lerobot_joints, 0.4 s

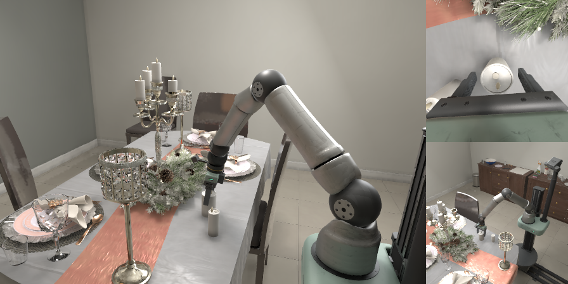R joints 34 45 -7 98 21 33 -59, 502 -339 80, 17 1 -99, 6 -100 0, 86. Torso joints 524. Base. Camera 209 733 680, 24 -92 -31, -97 -26 2
{"j1.pos": 33.7, "j2.pos": 44.5, "j3.pos": -7.0, "j4.pos": 97.5, "j5.pos": 21.3, "j6.pos": 32.7, "j7.pos": -59.3, "grip.pos": 78, "t1.pos": 524.2, "forward.pos": 0.0, "left.pos": 0.0, "turn_left.pos": 0.0}

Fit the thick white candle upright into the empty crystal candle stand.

{"j1.pos": 33.7, "j2.pos": 44.6, "j3.pos": -6.9, "j4.pos": 97.4, "j5.pos": 21.3, "j6.pos": 32.6, "j7.pos": -59.3, "grip.pos": 42, "t1.pos": 524.2, "forward.pos": 0.0, "left.pos": 0.1, "turn_left.pos": 0.0}
